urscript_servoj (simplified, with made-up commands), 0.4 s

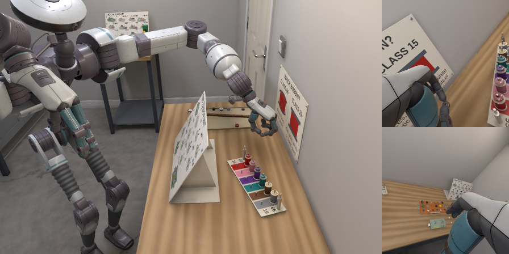R joints 113 60 -44 119 -105 106 -131, 637 -291 1269, 0 0 -100, 100 0 0, 119, tips 21 -14 152, 30 130 154, 6 130 155. L joints 125 75 -110 106 53 -50 60, 747 487 898, 5 1 -100, -97 -22 -5, 3, tips 24 -40 133, 27 -73 136, 9 -54 84. Torso joints 417. Base. Camera 1231 -547 1643, -56 64 -53, 77 64 -4
right: servoj([1.9713, 1.0399, -0.7656, 2.0734, -1.8270, 1.8433, -2.2900])
right: rq_move(0)
right: set_thumb([0.021, -0.014, 0.152])
right: set_index([0.030, 0.130, 0.154])
right: set_middle([0.006, 0.130, 0.155])
left: servoj([2.1837, 1.3128, -1.9243, 1.8438, 0.9215, -0.8731, 1.0441])
left: rq_move(248)
left: set_thumb([0.024, -0.040, 0.133])
left: set_index([0.027, -0.073, 0.136])
left: set_middle([0.009, -0.054, 0.084])
set_torso([0.417])
set_base([0.000, 0.000, 0.0000])

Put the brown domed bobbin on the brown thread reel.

right: servoj([1.9693, 1.0415, -0.7647, 2.0737, -1.8260, 1.8410, -2.2901])
left: servoj([2.1549, 1.1258, -1.8797, 1.7663, 0.9083, -0.9399, 1.1460])
left: rq_move(255)
left: set_thumb([0.024, -0.043, 0.132])
left: set_index([0.027, -0.070, 0.134])
set_base([0.000, 0.000, -0.0001])
